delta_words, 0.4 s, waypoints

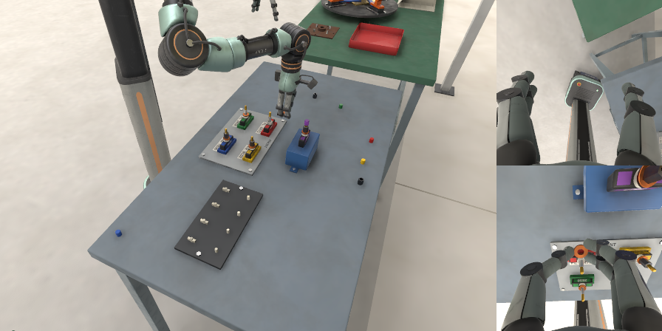R 122 591 849, 0 100 -1, -42 -1 -91, 13, tips 0 -16 145, 12 14 147, -12 15 147. L 76 519 1520, 0 100 0, 62 0 -79, 126, tips 0 75 145, 12 -74 147, -12 -74 147. Base. Camera 1512, 0 70 71, 100 0 0

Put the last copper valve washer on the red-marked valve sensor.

R left 52 up 8 away 24 tipnear 1 ccw 10 close 13t500503500i500499499m500497499 L left 1 near 1 B500500500
